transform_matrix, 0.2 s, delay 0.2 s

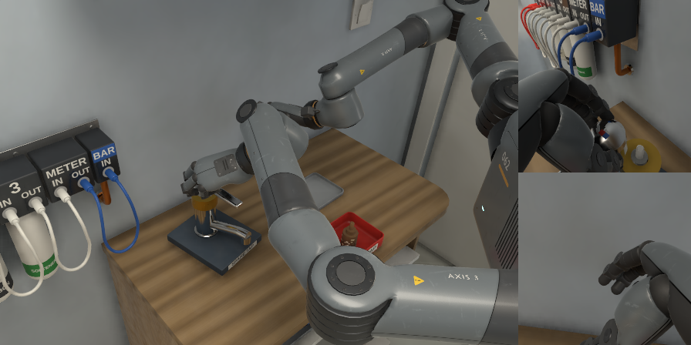R 571 -318 188, 58 21 -79, 61 -76 25, 67, tips 16 5 123, 27 88 125, 6 88 125, -16 88 121. L 649 -121 195, 31 -42 -85, -84 -53 -4, 32, tips 15 -22 123, 26 -71 124, 6 -70 125, -14 -43 57. Base. Camera 435 595 796, 11 -78 -61, -99 -16 2
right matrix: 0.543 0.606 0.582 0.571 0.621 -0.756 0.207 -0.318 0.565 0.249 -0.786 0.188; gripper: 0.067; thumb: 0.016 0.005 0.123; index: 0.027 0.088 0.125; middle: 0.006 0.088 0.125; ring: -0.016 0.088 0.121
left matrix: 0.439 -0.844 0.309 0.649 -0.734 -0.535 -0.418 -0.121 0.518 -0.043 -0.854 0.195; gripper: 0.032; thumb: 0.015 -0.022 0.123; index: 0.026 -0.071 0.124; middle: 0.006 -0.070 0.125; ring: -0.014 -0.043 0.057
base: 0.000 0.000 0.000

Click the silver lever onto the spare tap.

right matrix: 0.543 0.606 0.582 0.570 0.621 -0.756 0.207 -0.320 0.565 0.249 -0.787 0.187; index: 0.028 0.088 0.125
left matrix: 0.439 -0.844 0.308 0.660 -0.735 -0.534 -0.418 -0.145 0.518 -0.043 -0.854 0.191; gripper: 0.017; thumb: 0.022 -0.066 0.104; index: 0.024 -0.045 0.116; middle: 0.006 -0.046 0.115; ring: -0.013 -0.043 0.057
